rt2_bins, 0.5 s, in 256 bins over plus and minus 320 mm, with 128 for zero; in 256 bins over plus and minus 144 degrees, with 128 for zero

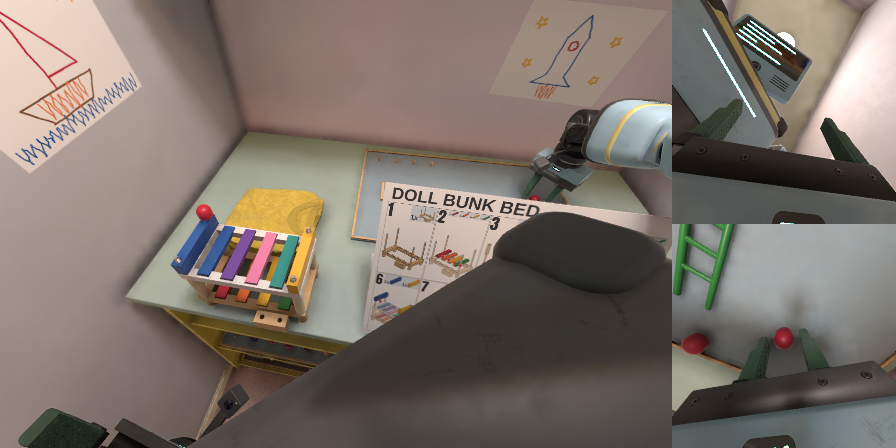R 344 -779 35, 0 0 -100, 100 5 0, 42. L 225 92 306, 0 -20 98, 77 63 13, 110. Base. Head -30 50. Camera 161 -39 550, 56 -32 -77, -50 -87 0

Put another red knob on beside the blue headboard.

0 128 128 124 128 128 128 158 128 128 128 128 128 128 0 128 128 128 128 128
